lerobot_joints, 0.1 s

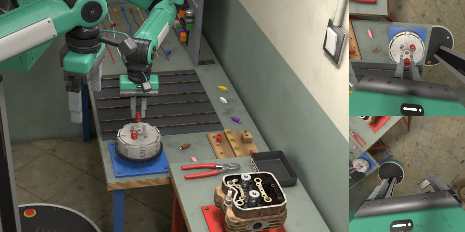R joints 156 82 -132 124 -70 105 -139, 394 -424 502, 0 0 -100, 0 -100 0, 110. L joints 58 29 -87 123 -121 93 19, 385 54 160, 1 -1 -100, -96 -29 0, 17. Torso joints 769. Base. Camera 728 -1354 1138, -14 82 -56, 98 20 5
{"right_j1.pos": 156.4, "right_j2.pos": 81.5, "right_j3.pos": -132.0, "right_j4.pos": 123.6, "right_j5.pos": -69.5, "right_j6.pos": 105.3, "right_j7.pos": -138.6, "right_grip.pos": 100, "left_j1.pos": 57.9, "left_j2.pos": 29.3, "left_j3.pos": -87.5, "left_j4.pos": 122.6, "left_j5.pos": -121.3, "left_j6.pos": 92.8, "left_j7.pos": 18.8, "left_grip.pos": 15, "t1.pos": 768.6, "forward.pos": 0.0, "left.pos": 0.0, "turn_left.pos": 0.0}

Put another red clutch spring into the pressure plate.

{"right_j1.pos": 156.4, "right_j2.pos": 81.4, "right_j3.pos": -132.0, "right_j4.pos": 123.5, "right_j5.pos": -69.5, "right_j6.pos": 105.2, "right_j7.pos": -138.6, "right_grip.pos": 100, "left_j1.pos": 56.8, "left_j2.pos": 28.5, "left_j3.pos": -88.3, "left_j4.pos": 123.8, "left_j5.pos": -122.5, "left_j6.pos": 93.3, "left_j7.pos": 20.7, "left_grip.pos": 11, "t1.pos": 768.7, "forward.pos": -0.1, "left.pos": 0.2, "turn_left.pos": 0.0}
